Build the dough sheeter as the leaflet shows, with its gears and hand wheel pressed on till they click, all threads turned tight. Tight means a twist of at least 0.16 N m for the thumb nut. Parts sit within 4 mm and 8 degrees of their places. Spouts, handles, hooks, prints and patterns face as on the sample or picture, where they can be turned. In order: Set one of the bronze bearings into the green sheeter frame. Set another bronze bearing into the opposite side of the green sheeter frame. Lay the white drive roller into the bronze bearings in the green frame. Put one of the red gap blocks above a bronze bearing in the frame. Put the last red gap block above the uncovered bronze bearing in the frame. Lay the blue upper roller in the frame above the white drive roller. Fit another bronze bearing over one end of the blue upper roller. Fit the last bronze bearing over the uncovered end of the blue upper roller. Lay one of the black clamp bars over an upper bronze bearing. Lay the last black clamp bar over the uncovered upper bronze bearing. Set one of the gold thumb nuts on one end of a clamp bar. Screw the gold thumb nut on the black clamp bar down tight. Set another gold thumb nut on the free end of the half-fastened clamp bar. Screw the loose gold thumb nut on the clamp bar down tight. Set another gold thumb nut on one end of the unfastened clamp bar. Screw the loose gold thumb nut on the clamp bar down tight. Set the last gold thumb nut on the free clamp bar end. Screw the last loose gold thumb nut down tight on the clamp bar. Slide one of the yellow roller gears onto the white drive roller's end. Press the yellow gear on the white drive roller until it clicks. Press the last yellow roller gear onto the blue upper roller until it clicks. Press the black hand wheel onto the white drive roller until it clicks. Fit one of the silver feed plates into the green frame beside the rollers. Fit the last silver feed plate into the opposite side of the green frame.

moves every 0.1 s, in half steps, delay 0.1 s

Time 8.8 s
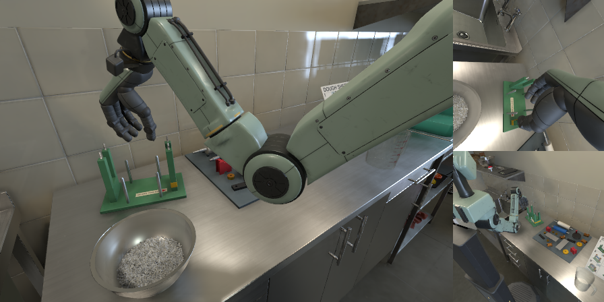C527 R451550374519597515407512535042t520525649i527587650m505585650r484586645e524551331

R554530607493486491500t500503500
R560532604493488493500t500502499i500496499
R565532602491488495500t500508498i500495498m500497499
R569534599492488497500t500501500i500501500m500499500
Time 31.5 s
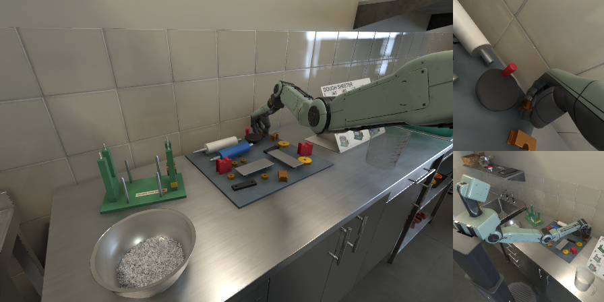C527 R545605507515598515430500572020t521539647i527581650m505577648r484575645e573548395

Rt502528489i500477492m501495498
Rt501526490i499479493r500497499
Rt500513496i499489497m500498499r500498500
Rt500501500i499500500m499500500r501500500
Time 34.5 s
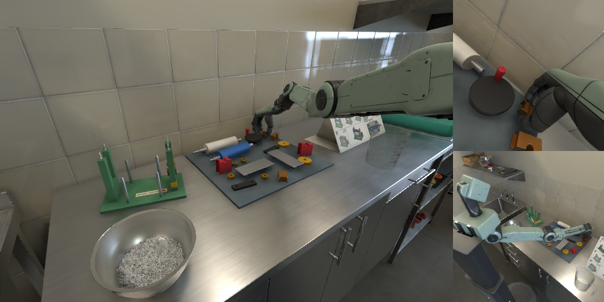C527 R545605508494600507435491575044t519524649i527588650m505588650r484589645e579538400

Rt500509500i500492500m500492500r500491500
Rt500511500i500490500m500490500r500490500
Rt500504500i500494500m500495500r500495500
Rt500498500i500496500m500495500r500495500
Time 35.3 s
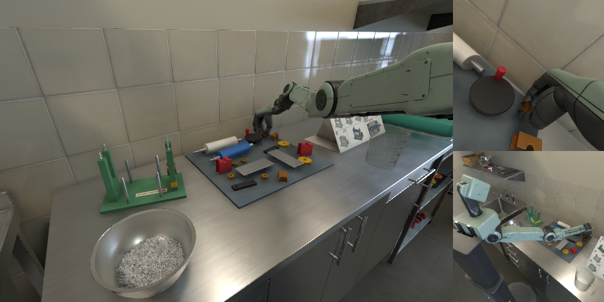C527 R545605508494600507435491575024t520534648i527578650m505576649r484576646e579538400

Rt503534487i500480493
Rt502532488m501492497
Rt501531489i499481494m501493498
Rt501529489i499483494m501494498
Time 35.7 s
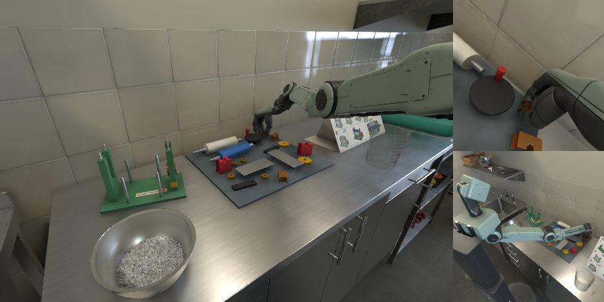C527 R545605508494600507435491575022t521536648i528578650m505575648r483575645e578538400

Rt500527491i499484495r501496499
R500498500t500523493i500485496m500495499
R500490500t499522493i500486496m500496499
R500480497503500500500
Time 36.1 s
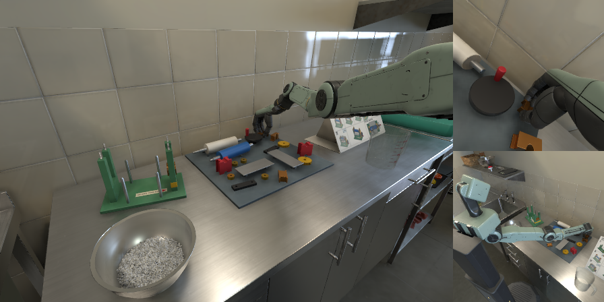C527 R545605508494600506435491575022t521535648i527578650m505575649r484575646e578538400

R501464491500500500500t499520494i500488497
R504450483t499519494
R501448474499498502500m500497499
R495458462499496502500
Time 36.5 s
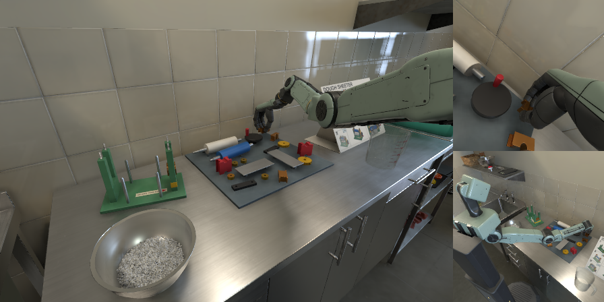C527 R545597505494600507435491575022t521535648i527578650m505575649r484575646e579545397

R493464458499496502500
R492464453499494502500
R488464440497494500500
R484462432498494499500t498518495
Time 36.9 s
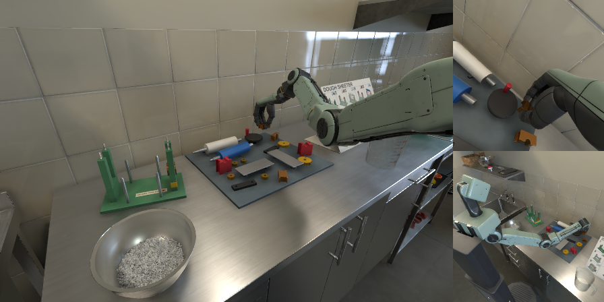C527 R544589495492599507432490573022t521535648i527578650m505575649r484575646e579556391

R471462426498490499500
R448462422497484500500
R421462425497480500500
R402466438498478499500
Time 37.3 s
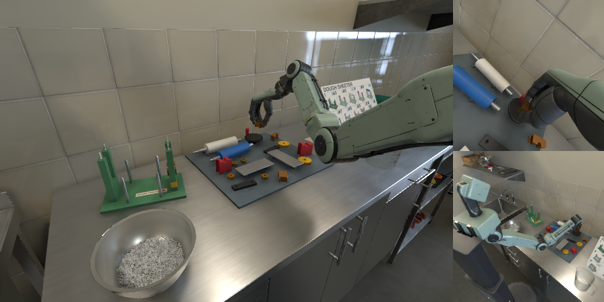C527 R535581479492600506426490566023t520534649i527577650m505575649r484575646e576565384

R390470447497476500500i500490497
R389472446497474500500t499518495m500498499
R393470444499474502500
R397470442499474502500
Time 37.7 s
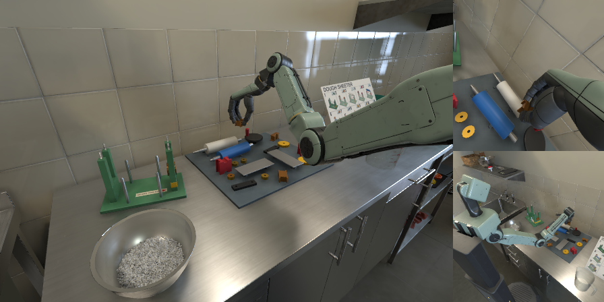C527 R512574467492600503415491552023t520534649i527577650m505575649r484575646e566565382

R399472439499474502500
R401472433499474502500
R405472431500474500500
R408470426500474500500
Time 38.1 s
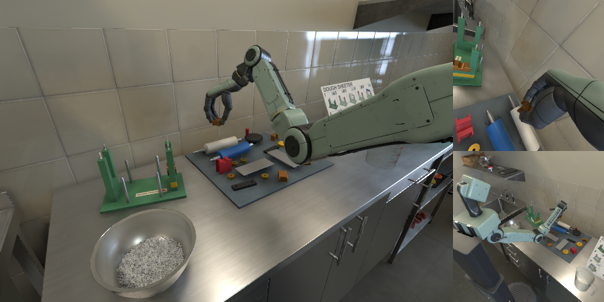C527 R490568452491600501406491534023t520534649i527577650m505575649r484575646e555562381

R412470421499474502500
R414472417499474502500
R418472415500474500500
R420470412500474500500
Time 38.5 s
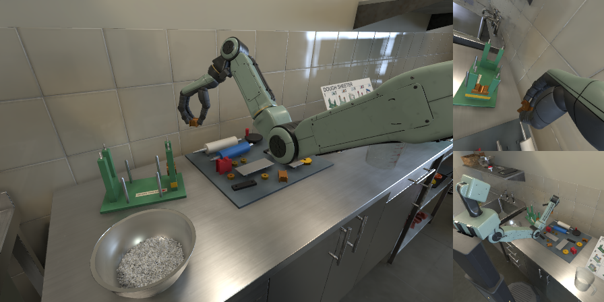C527 R470562435491600499402491515023t520534649i527577650m505575649r484575646e543560377

R425472408499474502500
R429472406499474502500
R433472404500472500500
R436472399500472500500
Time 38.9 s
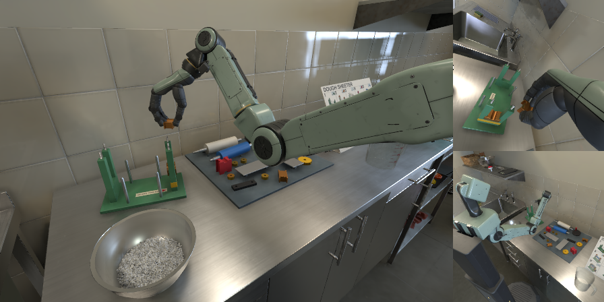C527 R453556414491600498401491495023t520534649i527577650m505575649r484575646e532557372

R439474399500474500500
R435476401500474500500
R427484417500474500500
R411502450499478502500
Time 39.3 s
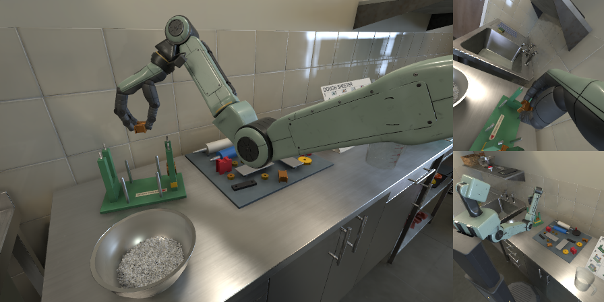C527 R439551392492600497404492474023t520534649i527577650m505575649r484575646e521554364

R403518478499484502500
R411530498499490502500t498519494i499489496
R424538508500494503500
R448544508502498501500
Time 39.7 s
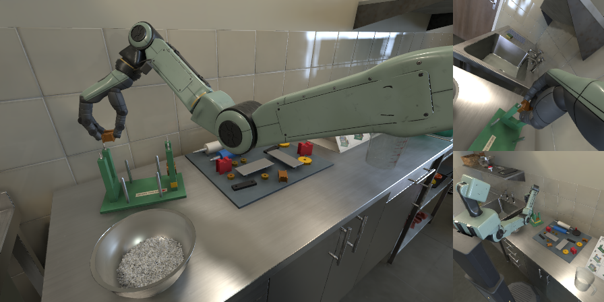C527 R419556387493600495407492463023t520534649i527577650m505575649r484575646e511543361

R471546506502500501500t499521493i500488496m500497499r500495498
R487538505t500523492i500487496
R498528503t500524492m501496499
R500514503t500525492i500486496
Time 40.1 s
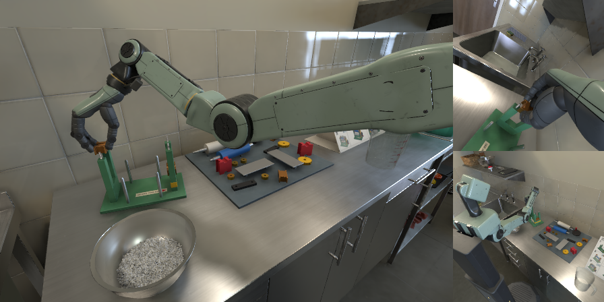C527 R413565388493600495408492462022t520535648i526577649m505575649r484575646e509539360

R502502501502500501500i500485496
Rm500496499r501494498
hold
Rt499523493i500486496
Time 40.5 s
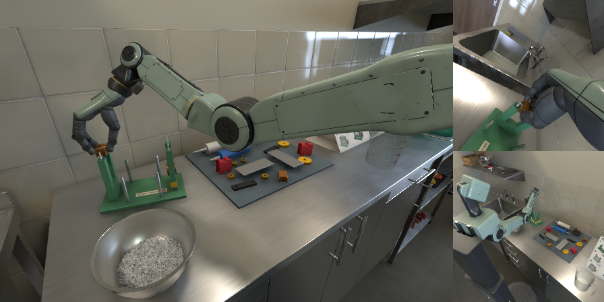C527 R413566388493600496408492462022t520535648i527578650m506575649r484575646e509541360

hold
R500500500t499521494i500487496m500497499r501495498
R500502500t499521494i500488496
R498506499501502498500t499520494m500498499
R497512500t499519494i500489496r500496498
